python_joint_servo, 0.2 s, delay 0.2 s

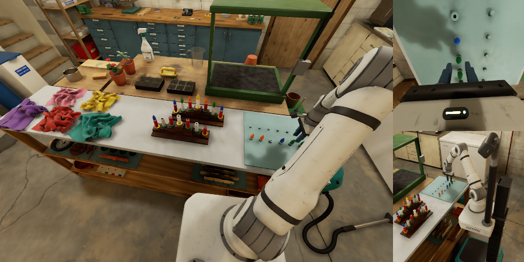R joints 35 36 101 0 43 -121, 507 -316 84, 0 0 -100, 100 -7 0, 32. Torso joints 562. Base. Camera -1 159 707, 62 7 -79, 11 -99 0
arm.servo_j([0.617, 0.635, 1.757, 0.003, 0.753, -2.118])
arm.gripper.move(0.032)
torso.move(0.562)
base.move(0.000, 0.000, 0.000)

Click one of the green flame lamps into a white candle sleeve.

arm.servo_j([0.617, 0.668, 1.763, 0.003, 0.713, -2.117])
